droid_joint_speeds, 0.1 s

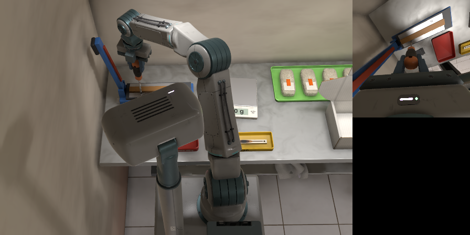R joints -6 37 38 84 -23 67 -113, 549 290 1101, 0 2 -100, -34 -94 -2, 31. Torso joints 588. Base. Camera -448 110 2315, 54 2 -84, 0 -100 -3

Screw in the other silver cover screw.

[-0.17, -0.04, -0.29, 0.01, 0.20, -0.11, 1.09, 0.80, -0.001, 0.000, 0.000, 0.00]
